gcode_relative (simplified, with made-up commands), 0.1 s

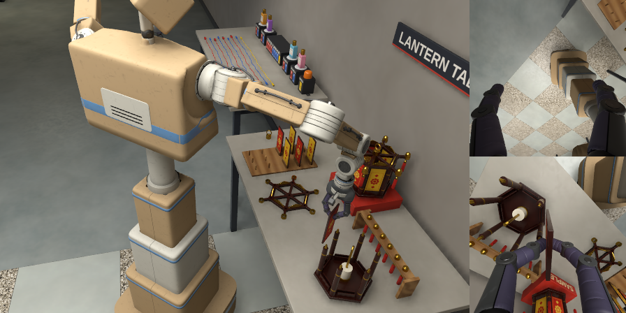R 126 -637 287, 0 3 -100, 14 99 3, 0, tips 0 -8 145, 0 9 146. L 351 280 572, 0 0 -100, 0 -100 0, 126, tips 0 75 146, 0 -74 147. Base. Camera -825 -775 1231, 69 38 -62, 50 -87 2

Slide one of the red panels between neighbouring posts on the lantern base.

T1 G91 G1 X0.5 Y0.1 Z-22.8
T2 G91 G1 X0.6 Y-0.3 Z-0.1
